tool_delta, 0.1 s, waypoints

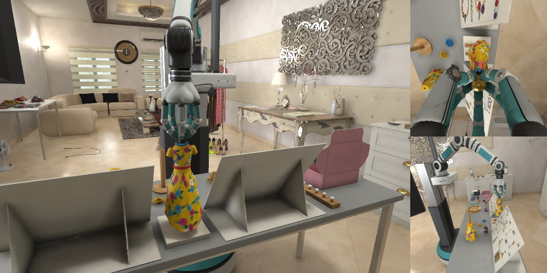R -68 160 677, 0 100 0, -50 0 -86, 20, tips 0 -18 146, 18 -6 146, 10 15 146, -11 15 146, -17 -6 146. Base. Camera 493, 0 24 97, 100 -1 0

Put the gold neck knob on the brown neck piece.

R502500502500501552486t500511494i483510489m490486490r512488491l518504490 B500500500
